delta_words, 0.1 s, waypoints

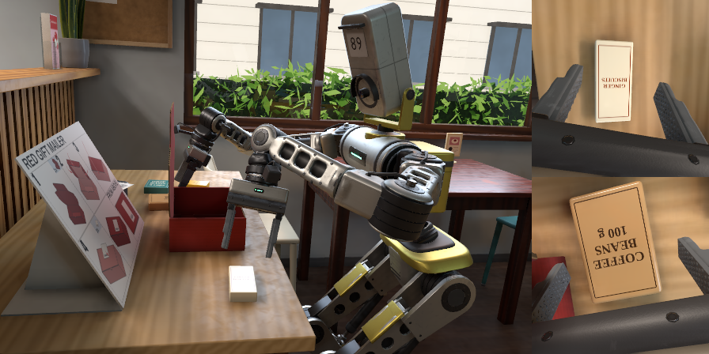R -234 354 1276, -43 90 -10, -24 0 97, 110. L -16 339 789, -16 90 -40, -99 -13 9, 73. Base. Camera 424, 1 25 97, 100 -5 0

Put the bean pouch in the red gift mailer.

R left 8 down 40 near 6 tipaway 0 L right 0 tipaway 0 B500500500
